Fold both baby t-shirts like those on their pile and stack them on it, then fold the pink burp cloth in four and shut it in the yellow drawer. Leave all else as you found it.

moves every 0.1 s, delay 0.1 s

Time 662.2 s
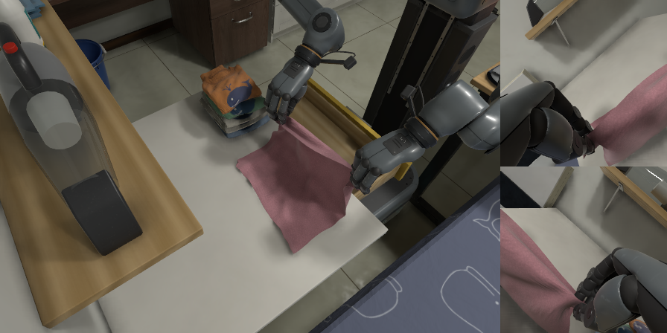C555 R523663395484598485430478432000t516541622i524555624m506556624r487551621e510609502 L558657344481598492588520542000t515461624i524449625m506452624r487453621e661640402

R501510502499501501500 L497511498501500499500
R501510501498501502500 L496511498501500498500
R500511501498501502500 L494511497
R498511500498502502500 L492511495500500499500
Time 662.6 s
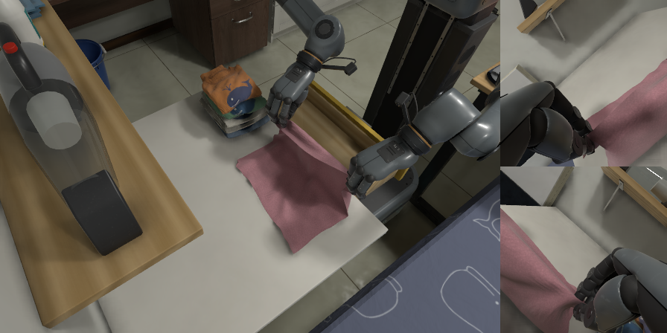C555 R523668396482597483430476433000t516541622i524555624m506556624r487551621e511611502 L557661344484598493589517543000t515461624i524449625m506452624r487453621e660640402

R496510498498502502500 L489512493501500499500
R494510497498502502500 L486512491501500498500e487502488
R493509496498502503500 L485512490e486502486
R493508495497502504500 L484511490500500498500e485502487
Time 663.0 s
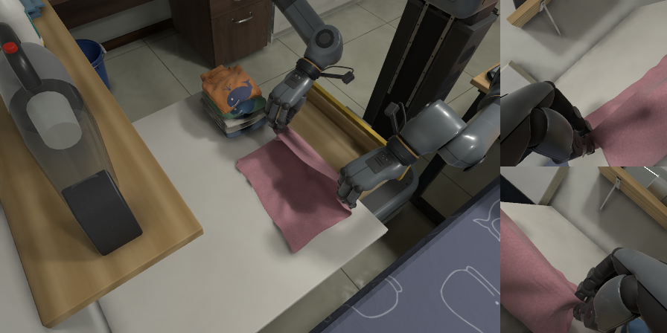C555 R522672396479596481429472436000t516541622i524555624m506556624r487551621e513614501 L553667341486599494589515543000t515461624i524449625m506452624r487453621e655641398

R491507494496502504500 L483511490501500498500
R488507493495502505500 L482510489501499498500
R487506492495503505500 L482510488501499498500
R487506492496503505500e502503491 L481510489501500498500e484498481
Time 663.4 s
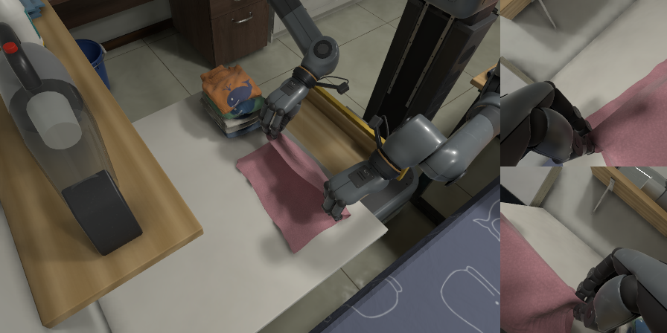C555 R517675393472593477429463440000t516541622i524555624m506556624r487551621e515616499 L545671336489599495589512543000t515461624i524449625m506452624r487453621e647642393

R486505491496503506500 L482510488501500498500e486497480
R486505490495503506500 L484509488501500498500
R486504491495503505500 L484509489501500498500
R486504491496503505500 L484509490501500498500
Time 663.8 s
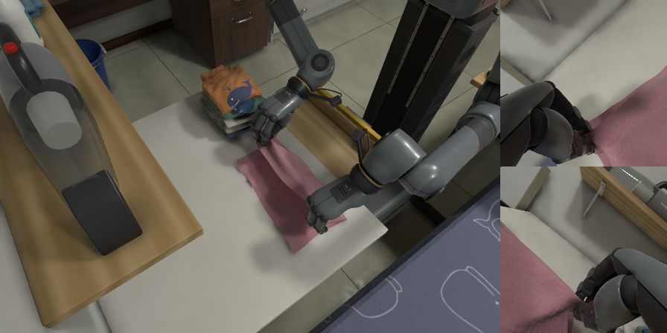C555 R511678389463589472430454446000t516541622i524555624m506556624r487551621e516618496 L538676331493600497590508543000t515461624i524449625m506452625r487453621e640641385

R487504492496503505500 L485508491501500498500
R491504493497503505500 L488508492500500498500
R495505496497503505500 L490508494500500498500e490496490
R498506499497502504500 L492508496e494495489
